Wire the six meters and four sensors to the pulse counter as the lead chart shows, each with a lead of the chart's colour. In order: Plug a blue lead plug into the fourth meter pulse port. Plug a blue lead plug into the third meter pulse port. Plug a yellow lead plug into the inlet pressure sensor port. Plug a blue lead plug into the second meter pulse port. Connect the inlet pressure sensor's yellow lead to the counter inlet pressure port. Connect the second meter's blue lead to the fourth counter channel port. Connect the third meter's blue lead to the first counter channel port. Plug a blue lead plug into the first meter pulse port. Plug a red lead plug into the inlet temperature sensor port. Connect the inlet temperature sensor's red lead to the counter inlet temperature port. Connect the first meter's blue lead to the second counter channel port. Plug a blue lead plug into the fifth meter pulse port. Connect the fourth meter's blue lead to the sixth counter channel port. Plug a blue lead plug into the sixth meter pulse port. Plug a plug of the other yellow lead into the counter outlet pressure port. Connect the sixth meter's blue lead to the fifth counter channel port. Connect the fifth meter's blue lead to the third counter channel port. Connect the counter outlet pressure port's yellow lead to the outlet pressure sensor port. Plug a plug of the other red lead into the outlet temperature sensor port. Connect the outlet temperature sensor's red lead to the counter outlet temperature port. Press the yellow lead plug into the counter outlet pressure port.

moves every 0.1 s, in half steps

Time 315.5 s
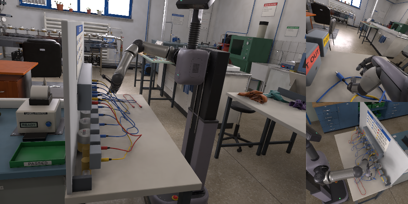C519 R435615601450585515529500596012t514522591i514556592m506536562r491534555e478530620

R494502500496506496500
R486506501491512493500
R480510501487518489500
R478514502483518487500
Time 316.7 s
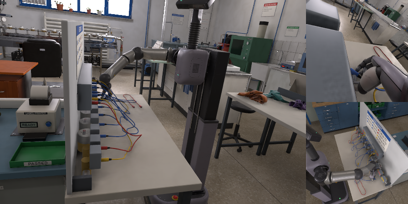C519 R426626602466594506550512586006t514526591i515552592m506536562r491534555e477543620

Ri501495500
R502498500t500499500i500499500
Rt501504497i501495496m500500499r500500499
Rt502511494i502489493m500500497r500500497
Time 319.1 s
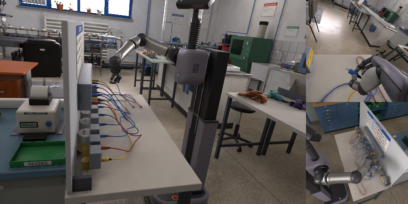C519 R441596605465594506550513586002t515528590i516547592m506538553r491536547e481521634

R530458506
R516478501
hold
hold
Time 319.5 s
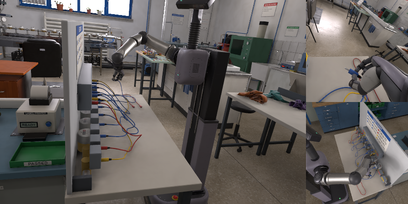C519 R444592605466594506550512586002t515528590i516547592m506538553r491536547e483517637

hold
R502498500
B500507500
B500519500
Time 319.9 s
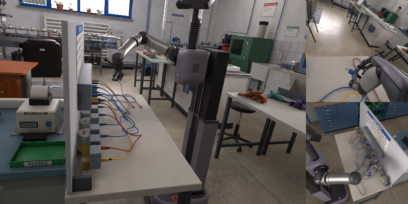C519 R444592605466594506550513586002t515528590i516547592m506538553r491536547e483517636

B500533500
B499545500
B499554500
B499558500
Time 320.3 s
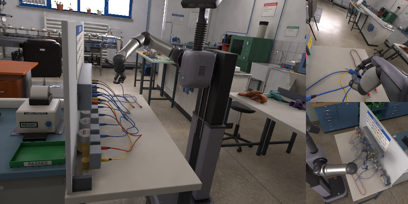C519 R450592583466594506550512586002t515528590i516547592m506538553r491536547e488517618

B499558500
B499555500
B500548500
B500538500
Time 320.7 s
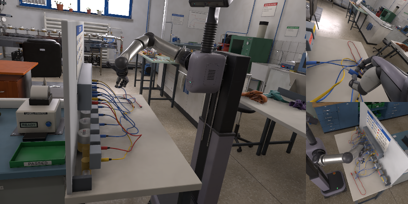C519 R456592561466594507550512586002t515528590i516547592m506538553r491536547e495517596

B500525500
B500511500
hold
hold
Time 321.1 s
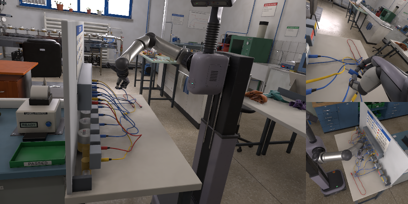C519 R457592557466594506550512586002t515528590i516547592m506538553r491536547e496517589

hold
hold
hold
hold
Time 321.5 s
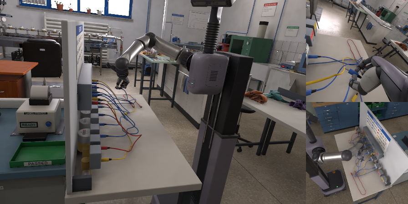C519 R457592557466594506550512586002t515528590i516547592m506538553r491536547e496517589

hold
R502490500
R502480496500498500500
R499462490500492502500
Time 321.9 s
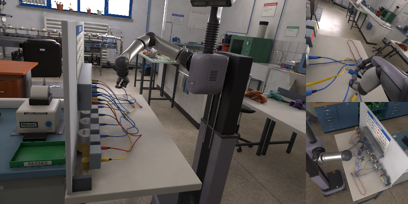C519 R457590557466594506549512586002t515528590i516547592m506538553r491536547e497516589

R495448480502482502500
R483442459502472504500
R474446438504464504500
R464450418504460506500
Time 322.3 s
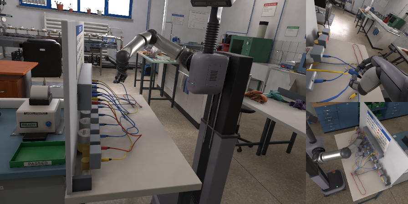C519 R454581551464593502536512592002t515528590i516547592m506538553r491536547e498512586

R459452409502460506500
R457452405502460506500i503484488
R459454407502458506500
R462468416500458506500
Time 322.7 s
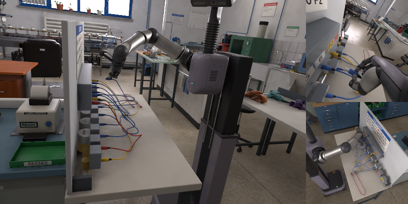C519 R446573535461592494511511599002t515528590i516547592m506538553r491536547e498510574

R465488428500458506500
R468522450500462506500
R474548472500466506500
R483550487498478504500
